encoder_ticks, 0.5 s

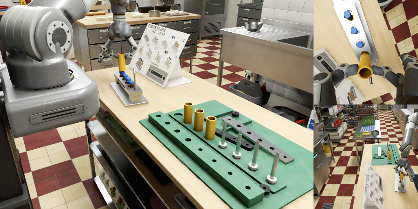R joints -33 60 37 65 -56 76 -100, 487 557 1005, 0 1 -100, -85 52 1, 27, tips 0 -28 157, 30 99 175, 0 23 159, -30 99 175. Torso joints 868. Base. Camera -19 -650 1375, 46 78 -44, 86 -51 0
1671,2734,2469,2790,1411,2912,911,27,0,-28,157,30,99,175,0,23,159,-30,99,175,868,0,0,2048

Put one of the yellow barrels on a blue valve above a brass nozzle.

1678,2737,2473,2796,1415,2896,916,12,0,-16,152,30,98,175,0,5,151,-30,98,175,868,0,0,2048
